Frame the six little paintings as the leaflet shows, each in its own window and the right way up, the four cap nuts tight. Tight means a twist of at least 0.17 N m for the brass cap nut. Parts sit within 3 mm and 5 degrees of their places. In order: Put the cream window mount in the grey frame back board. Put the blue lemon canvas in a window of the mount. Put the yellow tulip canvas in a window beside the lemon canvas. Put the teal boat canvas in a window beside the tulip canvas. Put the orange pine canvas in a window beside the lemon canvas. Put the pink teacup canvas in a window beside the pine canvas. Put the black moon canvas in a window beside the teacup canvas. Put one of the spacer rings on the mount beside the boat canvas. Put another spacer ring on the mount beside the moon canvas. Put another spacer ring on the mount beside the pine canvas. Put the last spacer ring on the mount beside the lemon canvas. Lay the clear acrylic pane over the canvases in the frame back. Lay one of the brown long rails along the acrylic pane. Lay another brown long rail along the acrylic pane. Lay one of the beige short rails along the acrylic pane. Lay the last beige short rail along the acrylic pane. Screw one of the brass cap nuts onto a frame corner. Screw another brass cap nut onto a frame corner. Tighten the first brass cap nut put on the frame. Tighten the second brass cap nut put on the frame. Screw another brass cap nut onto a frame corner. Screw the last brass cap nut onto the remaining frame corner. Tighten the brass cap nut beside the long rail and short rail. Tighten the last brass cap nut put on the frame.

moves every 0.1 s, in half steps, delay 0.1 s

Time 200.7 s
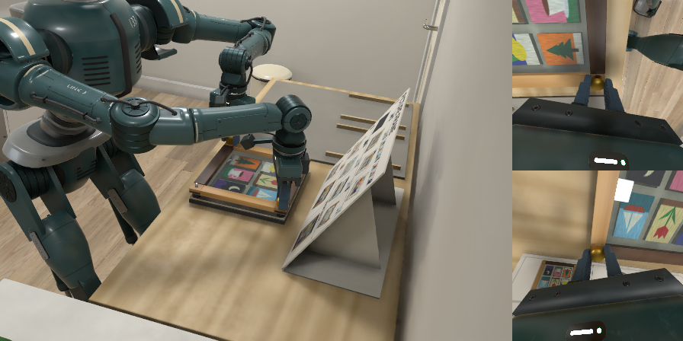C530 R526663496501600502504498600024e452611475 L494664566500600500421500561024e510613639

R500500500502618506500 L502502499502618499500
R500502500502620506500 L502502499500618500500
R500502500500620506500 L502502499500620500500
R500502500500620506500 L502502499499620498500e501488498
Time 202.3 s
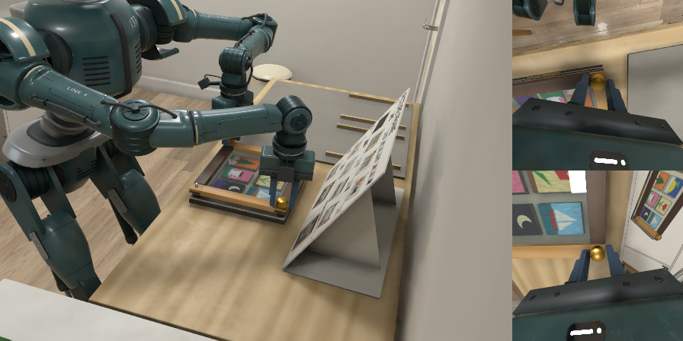C530 R526663496501600503600499502031e452613476 L495664566501600501555499584031e511611639

R500500500499380496500 L500500500500380500500
R501500502501380496500 L500500500500380500500
R501500502501380496500e500502500 L501500502500380500500e498502501
R500500500500378494500 L500500500500378500500
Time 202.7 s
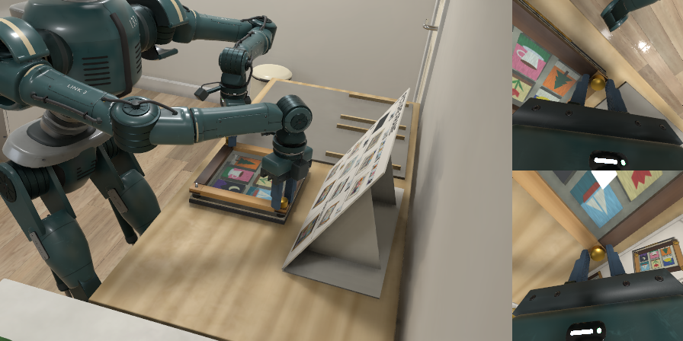C530 R526663496501600503561497579031e452611475 L494664566500600501469499595031e510613639

R500502500500380494500 L500500500498380501500
R501500498499380496500 L500500500498380501500
R500500500499380496500 L500500500500380500500e500502500
R501500502501380496500 L500500500500380500500
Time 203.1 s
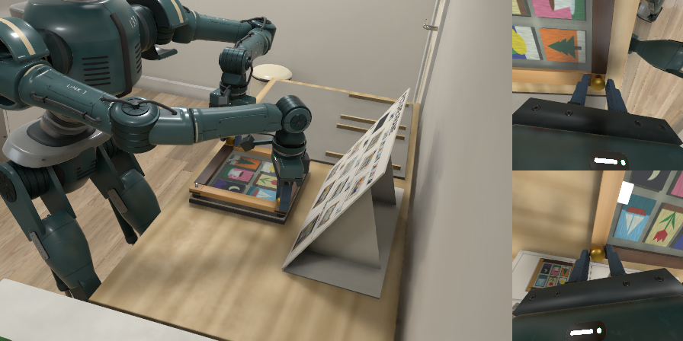C530 R526663496501600502465498594031e452610475 L494664566500600500403500524031e510614639

R500500500501380496500 L500500500500380500500
R500500500500380494500 L500500500500380500500
R500500500500380494500 L500500500500380500500
R499500498501380496500 L499500498500378500500e502502499
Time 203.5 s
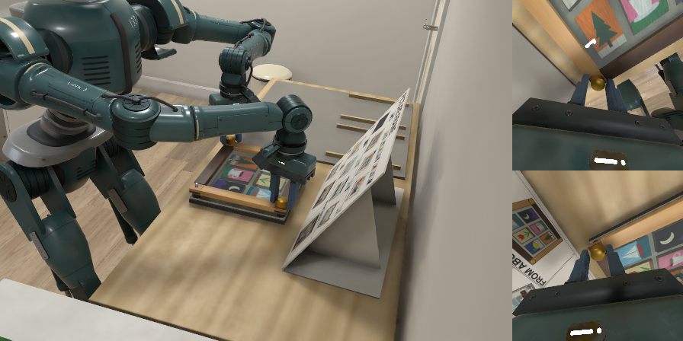C530 R526663496502600503405501531031e452609474 L494664566500600501420501440031e510616639

R500498500499380496500 L500500500498380501500
R501500502499380496500 L500500500498380501500
R501500502501378496500 L500500500500378500500
R500500500501380496500 L500502500500380500500
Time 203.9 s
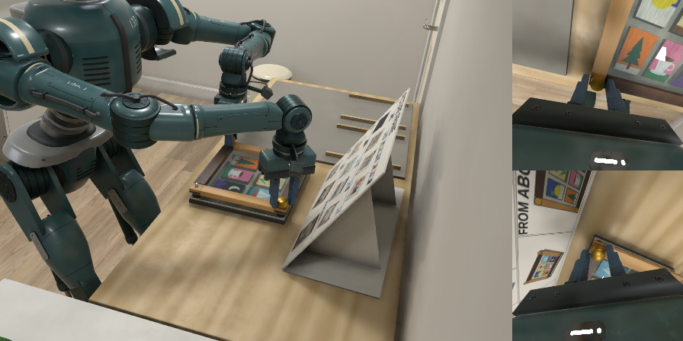C530 R526663496501600503411502455031e452609475 L494664566500600500486500401031e510616639

R499500498500380494500 L500500500500380500500
R500500500500380494500 L500500500500380500500e500502500
R500500500499396496488 L500500500500394500488
R500500500498480501500 L500500500500480500500
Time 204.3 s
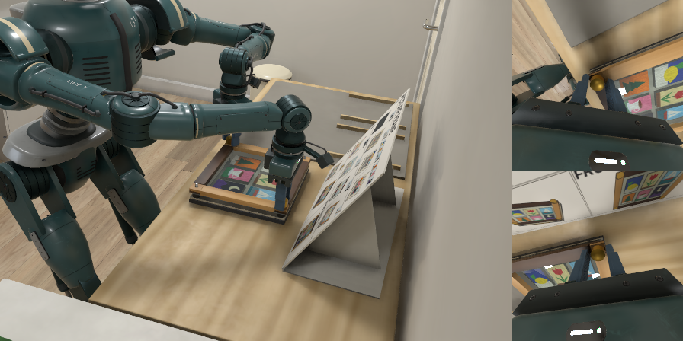C530 R526663496502600503480504402031e452608474 L494664566500600501569501428031e509618638

R500500500499568504500 L500500500500570500500
R500500500501612504500 L502500499500612500500
R501500502501620504500e500508500 L502500499500620500500
R501500502499620504494 L502500499500620500494
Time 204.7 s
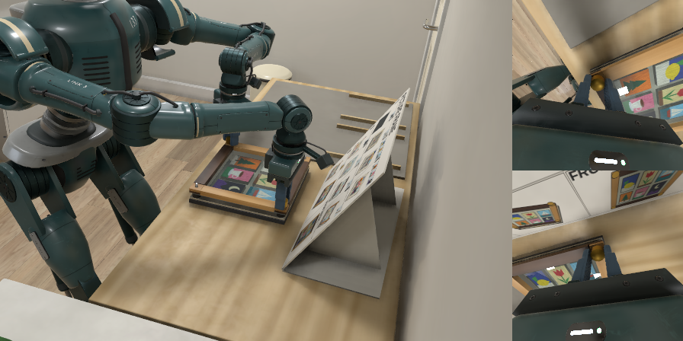C530 R526663496502600503455503411024e452608474 L494664566500600501548501412025e509617638

R501500502502622506500 L502500499500622500500
R501500502502620506500 L502500499500620500500
R501500502502620506500 L502500499500620500500e502488501
R501500502499620504500 L502500499500622500500
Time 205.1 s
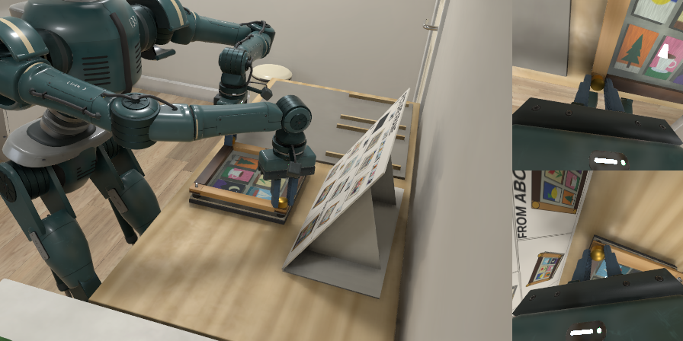C530 R526663496501600503400502491024e452609474 L494665566500600501451501413024e510616639

R501500502499620504500 L502500499500622500500
R501500502502620506500 L502500499500620500500
R501500502502620506500 L502500499502620499500
R500500500502622506500e501510504 L502500499502620499500
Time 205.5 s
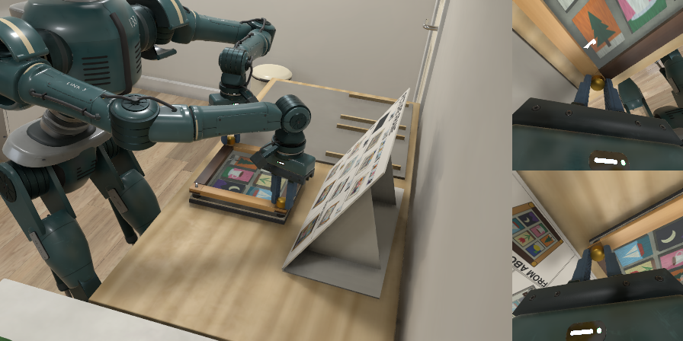C530 R526663496502600502423500564024e452610474 L494665566500600500404500473024e510615639

R500500500502620506500 L502500499500620500500
R502500499502620506500 L502500499500620500500e502488501
R502500499501620504500 L502500499500620500500
R502500499501622504500 L502500499500620500500
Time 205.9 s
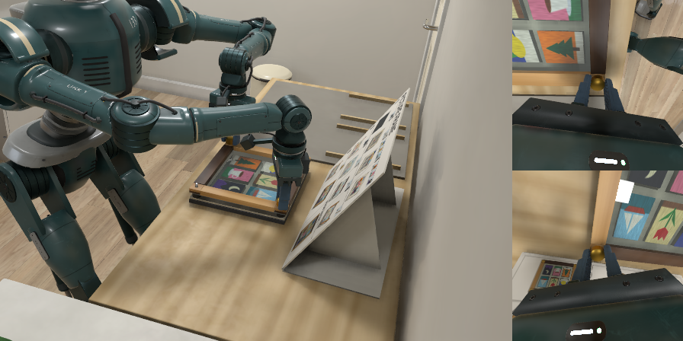C530 R526663496501600502502498600024e452611475 L494665566500600501419500558024e510613639

R502502499501622504500 L502500499500622500500
R502502499502620506500 L502500499502622499500
R502502499500620506500 L502500499502620499500
R500502500500622506500 L502500499500620500500
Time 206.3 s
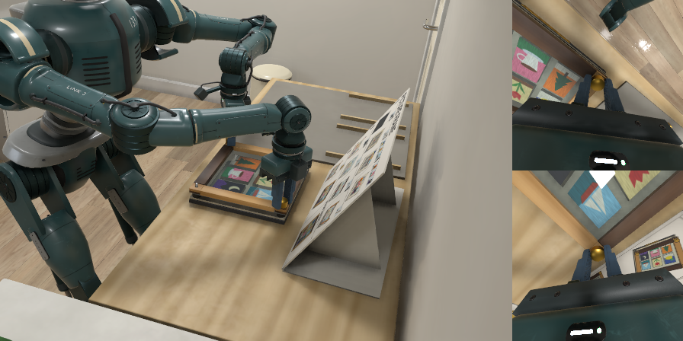C530 R526663496502600503579497561024e452612475 L494665566500600501495499600024e510612639

R500502500499622504500 L502500499500622500500e501488498
R500500500499620504500 L502500499500622500500
R499500498500620506500 L502500499500620500500
R500500500502620506500e502512508 L502500499500620500500
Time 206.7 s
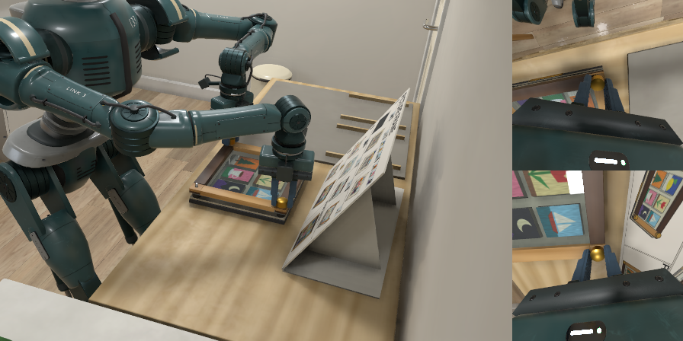C530 R526664496502600502594499466024e452613475 L494665566500600501582500557024e511611639

R499502498502614506500 L502500499500612500500
R500502500501572504500 L502500499500572500500
R500502500501526504500
L502500499500504500500
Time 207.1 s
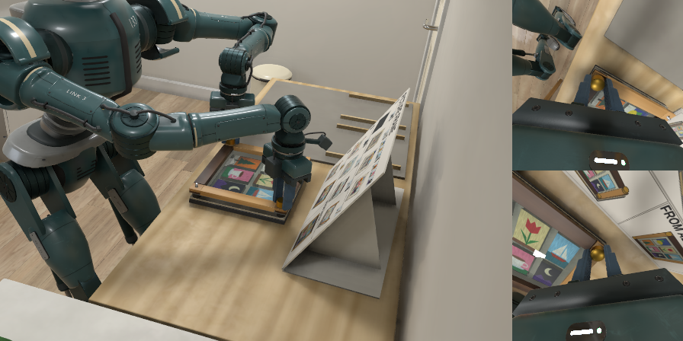C530 R526664496502600502555501417024e452615476 L494665566500600500600500498024e511610639

hold
hold
R500502500501450498515 L502500499500448500515
R500502500501400498507 L502500499500398500507
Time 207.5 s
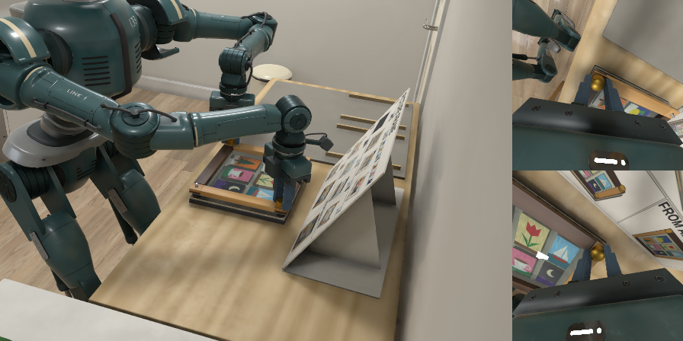C530 R526664496502600502554501416024e452615476 L494665566500600500600500495024e511610639

R500500500501380496500 L500500500500380500500
R500498500501380496500 L498500501500380500500
R499500498501380496500 L498502501500380500500e501500502
R500500500501380496500 L500500500500380500500
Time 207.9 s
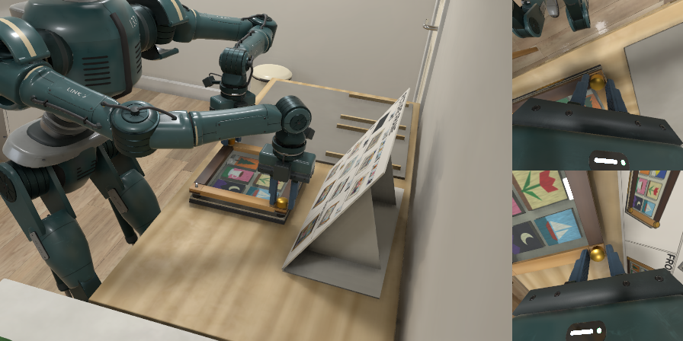C530 R526664496501600503598499480031e452613476 L494665566500600501572500569031e511612639

R500500500500380494500 L500500500500380500500
R500498500500380494500 L500500500500378500500
R501500502499380496500 L500500500500380500500
R501500502499378496500 L500500500500380500500
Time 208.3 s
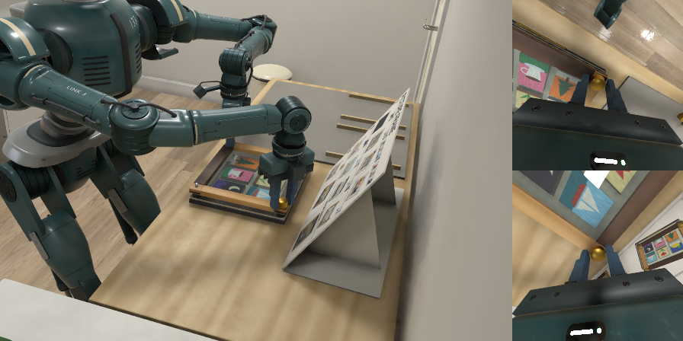C530 R526664496502600503577497564031e452612475 L494665566500600501491499600031e510612639

R501500502500378494500 L500500500499380498500e501502502
R501498498500380494500 L499500498500380500500
R500500500501380496500 L499500498500380500500
R501500502499380496500 L500502500500378500500
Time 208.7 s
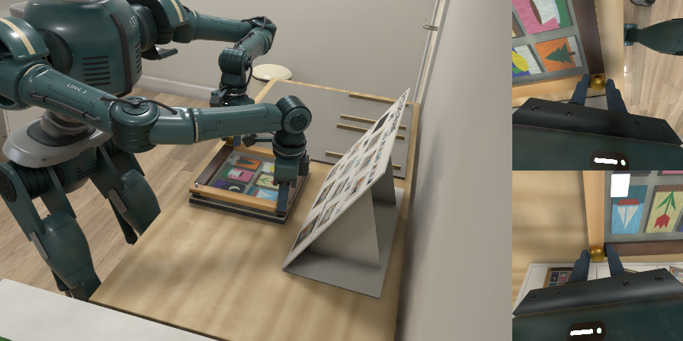C530 R526664496502600503498497600031e452611475 L494665566500600501417500555031e510613639

R500500500498380494500 L500500500500378500500
R500500500501380496500 L500500500498380501500e499500502
R500500500501380496500 L500500500498380501500
R500500500501380496500 L501500502500380500500
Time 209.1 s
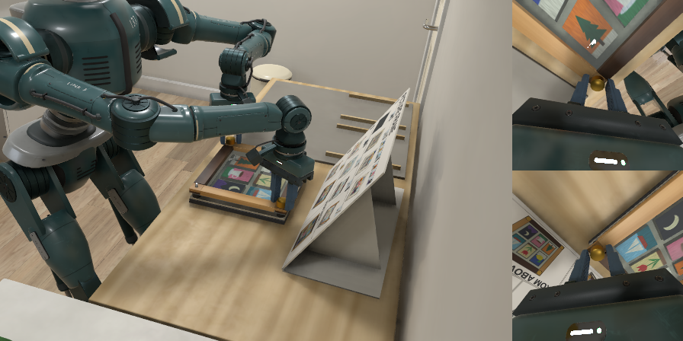C530 R526664496501600503421500561031e452609475 L494665566500600501405500469031e510615639

R500500500501378496500 L500500500500380500500
R500500500499380496500 L500500500500380500500
R500500500498380494500 L500500500500380500500
R500500500501380496500 L500500500500380500500e500502500
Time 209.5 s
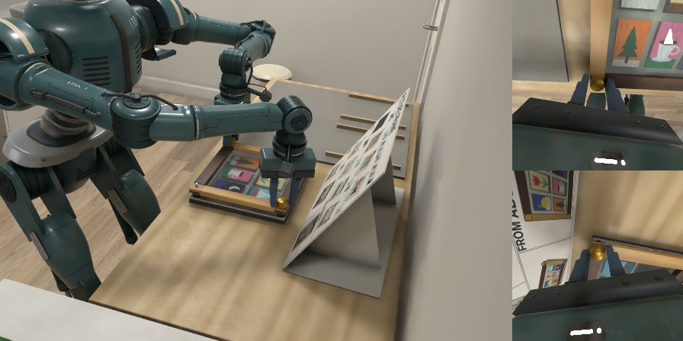C530 R526664496501600503403502476031e453609475 L494665566500600501465501406031e510616639

R500500500501380496500 L500500500500380500500
R500500500501380496500 L500500500500378500500
R500500500501378496500 L500500500498378499500
R500500500499396496489 L500500500498396499488
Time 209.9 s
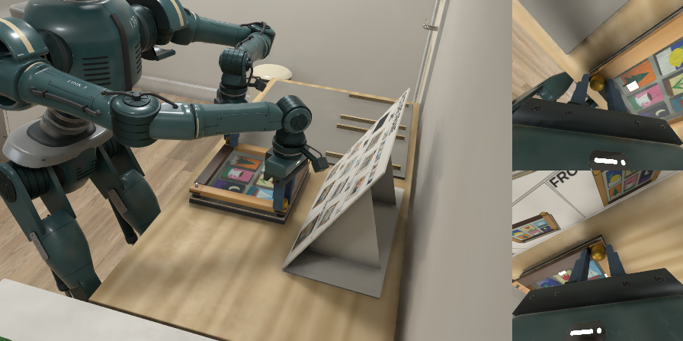C530 R526664496501600503458503409031e452608474 L494665566500600501551501414031e510617638

R500500500499480498500e500508500 L500500500500480500500
R500500500501568502500 L500500500502568499500
R501500502501612504500 L499500498500612500500
R501500502502620506500 L499500498500622500500
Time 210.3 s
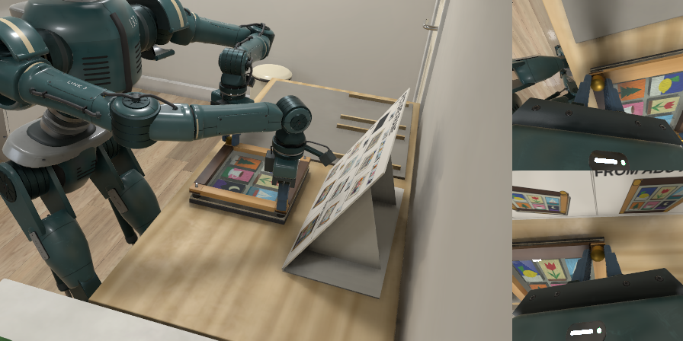C530 R526664496502600503476503403024e452609474 L494665566501600501566500425024e509618639

R501500502502620506494 L499500498500622500494e504486499
R500500500499620504500 L499500498500622500500
R500500500499620504500 L500500500502624501500
R501500502500622506500 L500500500502624499500
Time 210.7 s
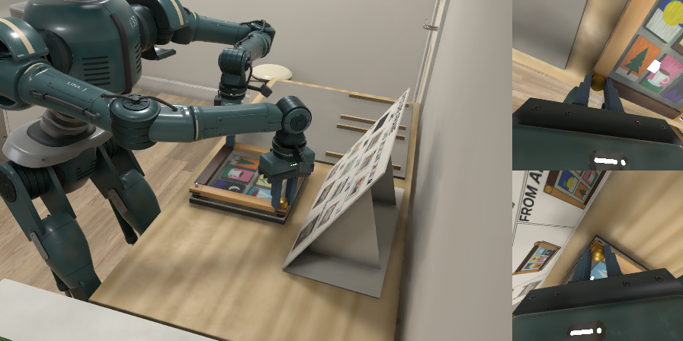C530 R526664496502600503405503469024e452610474 L494665566501600500472500404024e510616639

R501500502502622506500 L500500500502622499500
R501500502502620506500 L500500500502620499500
R500500500502620506500 L500500500502620499500
R500500500500620506500 L500500500502620499500
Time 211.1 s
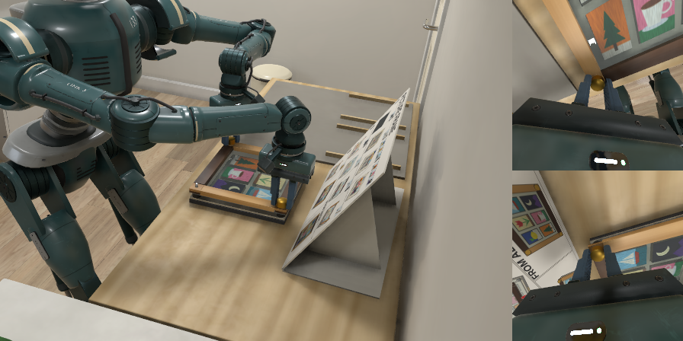C530 R526664496502600503411500545024e452610474 L494665566500600500412500452024e510615639

R500500500500620506500 L502500499502620499500e504490499
R500500500502622506500 L502500499500622500500
R500500500501622504500 L502500499500622500500
R500500500501622504500 L502500499500620500500
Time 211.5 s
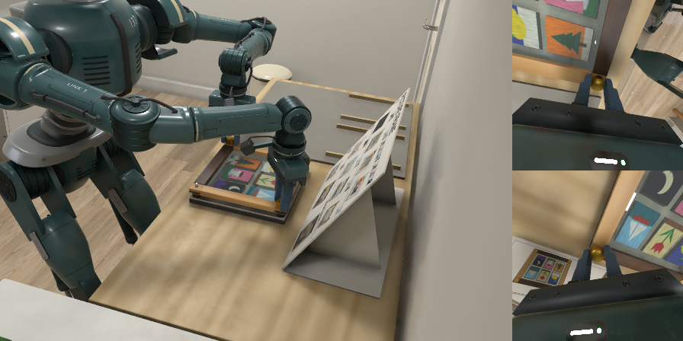C530 R526664496502600502479498598024e452610475 L494665566500600501408500539024e510614639

R500500500502620506500e502512506 L502500499500620500500
R500500500502620506500 L502500499500620500500
R502500499502620506500 L502500499500620500500
R502500499499620504500 L502500499502620499500e504492499
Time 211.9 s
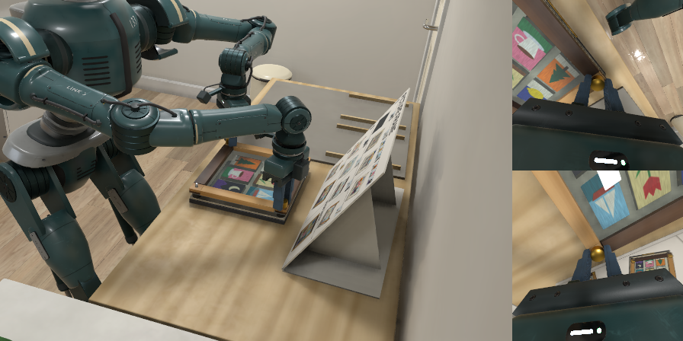C530 R526664496502600503564497577024e452612475 L494665566500600500473499596024e510613639

R502500499499622504500 L502500499502620499500
R500500500500620506500 L502500499500620500500
R499500498500620506500 L502500499500622500500
R499500498500620506500 L502500499500620500500
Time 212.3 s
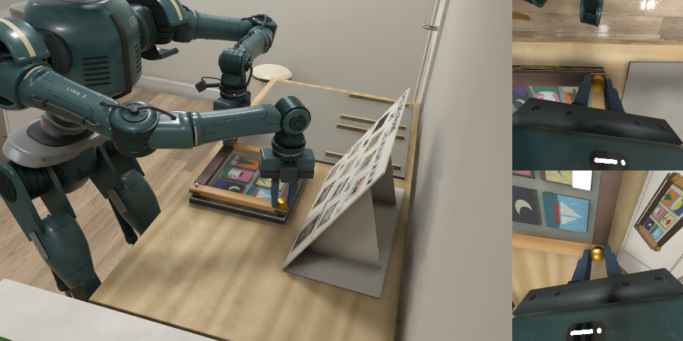C530 R526664496502600503600498498024e452614475 L494665566500600501558499581024e511612639

R499500498502620506500 L502500499500620500500e502488499
R499500498502604506514 L502500499500604500515
R500500500501522502507 L502500499500520500507
R500500500500432500500 L502500499500432500500
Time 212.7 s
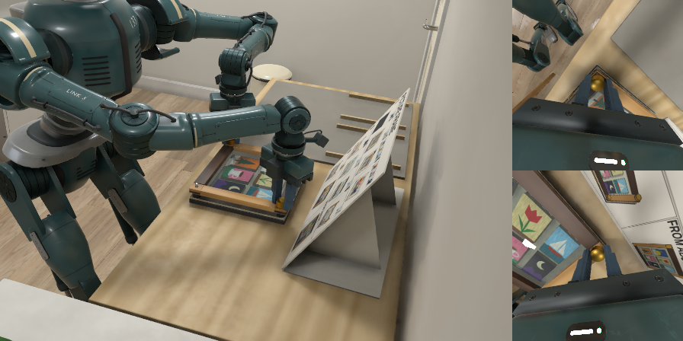C530 R526664496502600503565501424027e452615476 L494665566500600501600500510025e511610639

R500500500499388498500 L500502500500388500500
R500500500501380496500 L498502501500380500500
R500500500501380496500 L499500498499380498500
R500500500501378496500 L499500498499378498500
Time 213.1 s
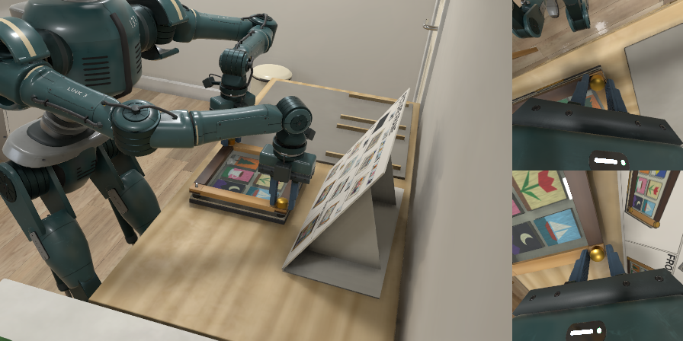C530 R526664496501600503598499479031e452613476 L494665566500600501572499569031e511611639

R501500502500380494500 L500500500498380501500e499500502
R500500500500380494500 L501500502498380501500
R500500500499380496500 L500500500500380500500
R500500500499380496500 L500500500500380500500
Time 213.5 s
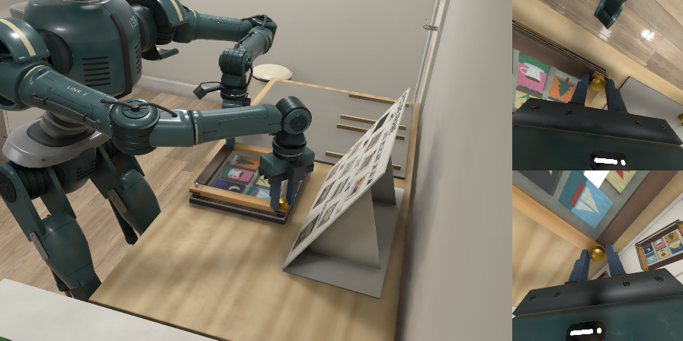C530 R526664496502600503577497564031e452612475 L494665566500600500491500600031e510612639

R501500502501378496500 L500500500500380500500
R500500500501378496500 L500500500500380500500
R500500500500380494500 L500500500500380500500e500500500
R500500500500380494500 L500500500498378501500
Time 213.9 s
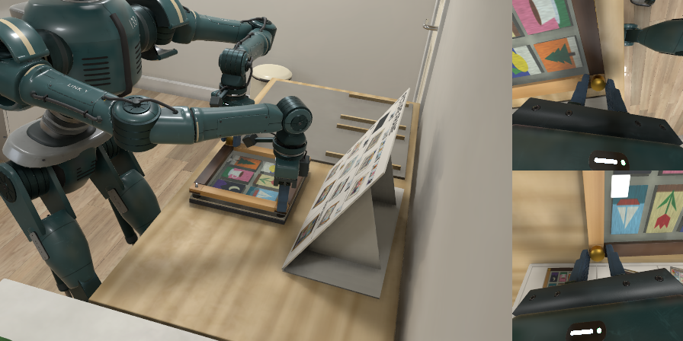C530 R526664496501600503498497600031e452611475 L494665566500600501417500556031e510614639

R500500500501380496500e501502502 L500500500498378501500
R500500500499380496500 L500500500500380500500
R500500500501380496500 L500500500500380500500
R500500500501380496500 L500500500500380500500
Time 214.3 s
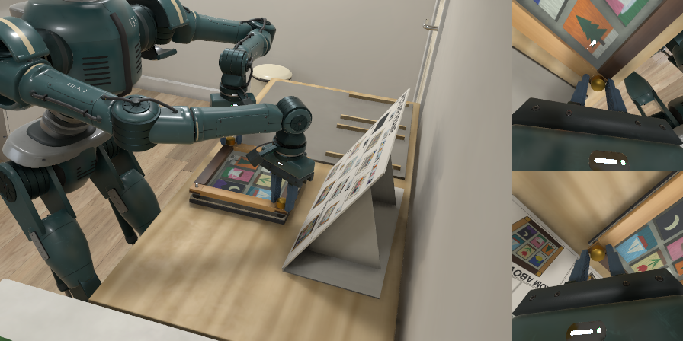C530 R526664496501600503421499561031e452610475 L494665566500600501405501469031e510615639

R500500500501378496500 L500500500500378500500
R500500500498378494500 L500500500498378501500e498502501
R500500500500380494500 L500500500498380501500
R500500500501380496500 L498500501500380500500
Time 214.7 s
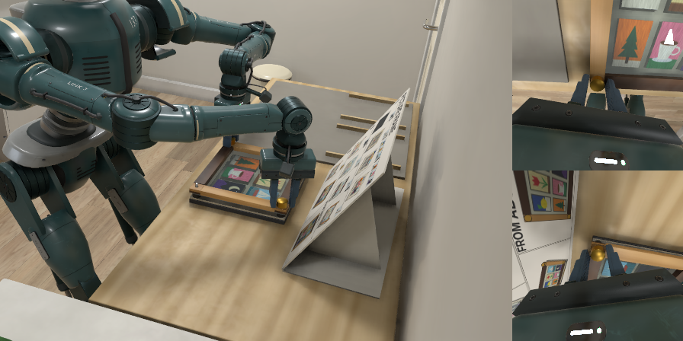C530 R526664496501600503403502476031e452609475 L494665566500600501465501406031e510616639

R500500500499380496500 L500500500500380500500
R500500500499380496500 L500500500500378500500
R500498500501380496500 L500500500500380500500e500502500
R500500500501386496500 L500500500498388501500
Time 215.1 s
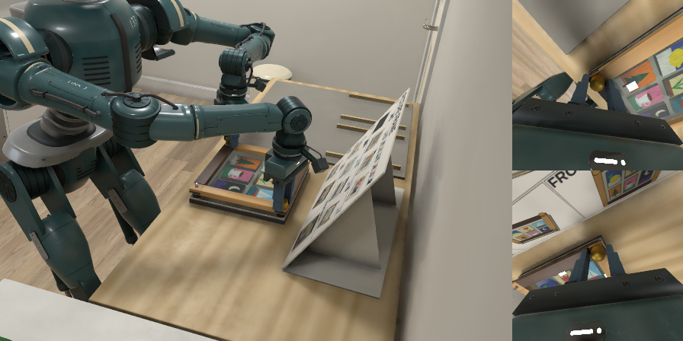C530 R526664496501600503468503405031e453608475 L494665566500600501560501420031e509618638

R500500500499430496500 L500500500498430501500
R500500500499474498500 L500500500500474500500
R500500500
hold
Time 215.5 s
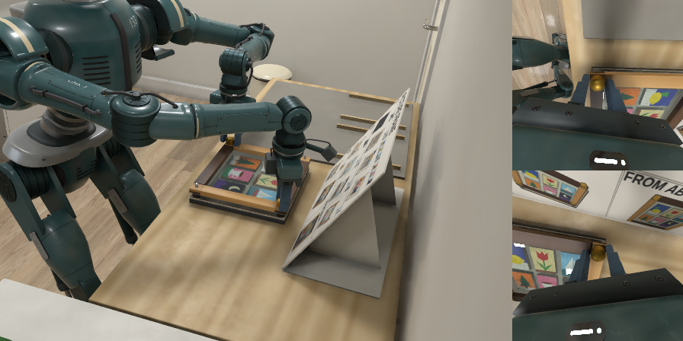C530 R526664496502600503511503401031e452608474 L494665566500600501588500453031e509618639

R500500500501510502489 L500500500500508500489
R500500500501550502500 L500500500500550500500
R500500500499594504500 L500500500500596500500
R501500502499616504500 L502500499499616498500
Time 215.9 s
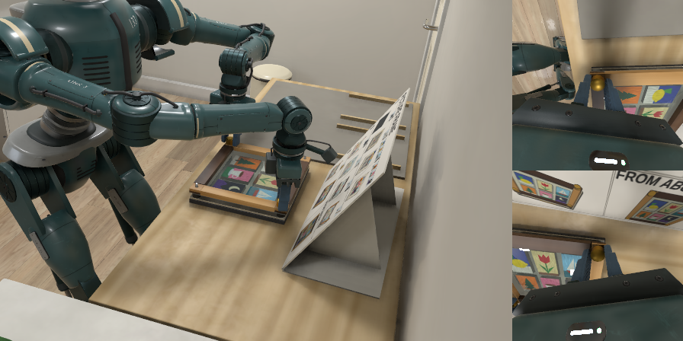C530 R526664496501600503496503400024e452608474 L494665566500600501580501440024e509618639

R501500502501620504500 L502500499500620500500
R501500502501620504494e498510501 L502500499500620500494e504488499
R501500502502620506500 L502500499500620500500
R501500502502620506500 L502500499500620500500
